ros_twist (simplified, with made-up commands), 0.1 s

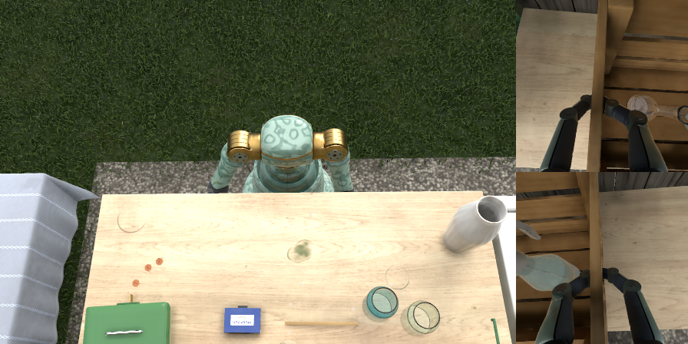R 464 -134 433, 69 0 -72, 0 -100 0, 0, tips 0 -6 96, 0 -3 94. L 529 257 433, 58 0 -82, 1 -100 0, 0, tips 0 -1 93, 0 -4 97. Camera 877 10 2382, -41 -7 -91, -2 100 -7

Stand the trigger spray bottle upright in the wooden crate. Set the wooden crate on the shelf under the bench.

right_twist: {linear: {x: 0.000, y: 0.000, z: 0.000}, angular: {x: 0.00, y: 0.00, z: 0.00}}
right_gripper: {position: 0.026}
right_thumb: {thumb_x: 0.000, thumb_y: -0.111, thumb_z: 0.020}
right_index: {index_x: 0.000, index_y: 0.151, index_z: 0.045}
left_twist: {linear: {x: 0.000, y: 0.000, z: 0.000}, angular: {x: 0.00, y: 0.00, z: 0.00}}
left_gripper: {position: 0.030}
left_thumb: {thumb_x: 0.000, thumb_y: 0.070, thumb_z: 0.010}
left_index: {index_x: 0.000, index_y: -0.058, index_z: 0.003}
